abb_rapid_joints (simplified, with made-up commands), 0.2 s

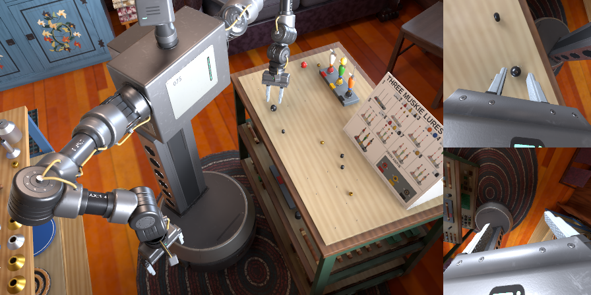R joints -40 122 21 131 -56 3 149, 365 -430 241, 0 0 -100, 0 -100 0, 110. L joints 41 96 -111 134 -12 -18 -151, 168 400 72, 15 -35 -93, -93 -37 -1, 42. Torso joints 806. Base. Camera 857 -604 1355, -44 41 -80, 76 64 -9
T_ROB_R: MoveAbsJ [-40.5,122.5,20.7,131.1,-56.2,3.3,149.2], v10, fine, tool0;
T_ROB_R: g_MoveTo 110.0;
T_ROB_L: MoveAbsJ [41.4,96.1,-111.0,134.2,-11.8,-17.9,-151.2], v10, fine, tool0;
T_ROB_L: g_MoveTo 42.4;
Set_torso [805.5];
Set_base [0.0,0.0,0.0];

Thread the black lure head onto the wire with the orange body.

T_ROB_L: MoveAbsJ [42.6,94.2,-107.5,134.0,-20.0,-18.7,-153.8], v80, fine, tool0;
